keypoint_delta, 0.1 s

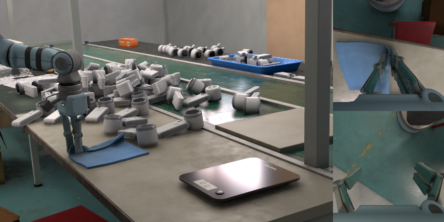R -345 254 506, 0 100 0, 29 0 96, 120. L -267 388 1297, 0 100 0, -62 0 79, 10. Camera 1163, -1 23 97, 100 6 0

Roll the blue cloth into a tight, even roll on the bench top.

R500500500 L511499485483495523477502530
